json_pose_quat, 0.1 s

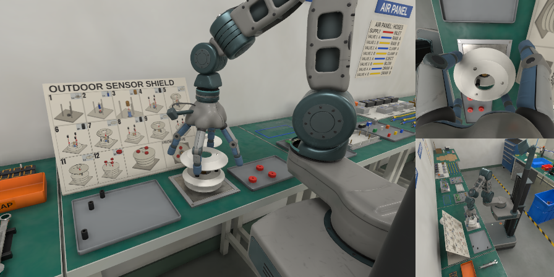R 429 177 96, 0 0 -100, 83 -56 0, 124, tips 0 -72 158, 98 0 155, 0 71 158, -97 0 156. Base. Camera -136 396 411, 85 -34 -40, -35 -94 5
{"arm": {"position": [0.429, 0.177, 0.096], "rotation": [0.001, -0.884, -0.468, 0.000], "gripper": 0.124, "thumb": [0.000, -0.072, 0.158], "index": [0.098, 0.000, 0.155], "middle": [0.000, 0.071, 0.158], "ring": [-0.097, 0.000, 0.156]}, "base": [0.000, 0.000, 0.000]}

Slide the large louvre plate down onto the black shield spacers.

{"arm": {"position": [0.429, 0.177, 0.076], "rotation": [0.001, -0.884, -0.468, 0.001], "gripper": 0.109, "thumb": [0.000, -0.058, 0.158], "index": [0.097, 0.000, 0.156], "middle": [0.000, 0.049, 0.158], "ring": [-0.098, 0.000, 0.156]}}
